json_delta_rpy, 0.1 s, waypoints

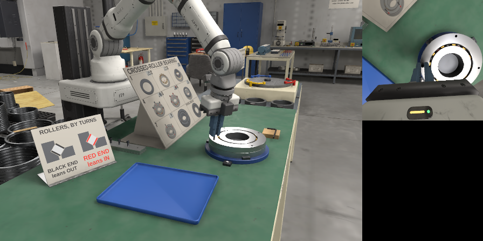R 631 -94 79, -18 8 -98, 43 90 0, 8. Base. Camera 1012 -834 389, -54 78 -31, 83 56 -1

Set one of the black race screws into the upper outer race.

{"arm": {"position": {"x": -0.6, "y": -0.6, "z": -8.4}, "rotation": {"roll": 0.1, "pitch": 0.0, "yaw": -0.3}, "grip": 0.00}, "base": {"forward": 0.1, "left": 0.0, "turn_left": 0.0}}
